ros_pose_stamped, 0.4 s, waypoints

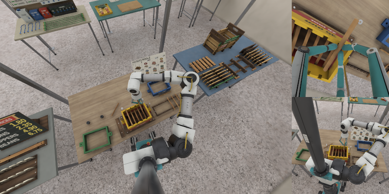R 456 -51 212, 2 -6 -100, 20 -98 7, 11, tips 0 -16 200, 8 6 200, -8 5 199. Base. Camera 97 -22 1053, 42 -11 -90, -26 -97 0
pose: {position: {x: 0.4556, y: -0.0507, z: 0.2116}, orientation: {x: 0.994, y: 0.100, z: 0.005, w: 0.033}}
gripper: {position: 0.0106}
thumb: {thumb_x: 0.0000, thumb_y: -0.0155, thumb_z: 0.1997}
index: {index_x: 0.0082, index_y: 0.0056, index_z: 0.1996}
middle: {middle_x: -0.0081, middle_y: 0.0054, middle_z: 0.1994}
base: {forward: 0.0000, left: 0.0000, turn_left: 0.000}

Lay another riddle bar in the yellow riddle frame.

pose: {position: {x: 0.3694, y: 0.0035, z: 0.2067}, orientation: {x: 0.995, y: 0.100, z: 0.001, w: 0.002}}
gripper: {position: 0.0000}
thumb: {thumb_x: 0.0000, thumb_y: -0.0107, thumb_z: 0.1980}
index: {index_x: 0.0069, index_y: 0.0019, index_z: 0.1988}
middle: {middle_x: -0.0068, middle_y: 0.0018, middle_z: 0.1987}
base: {forward: 0.0000, left: -0.0002, turn_left: 0.000}
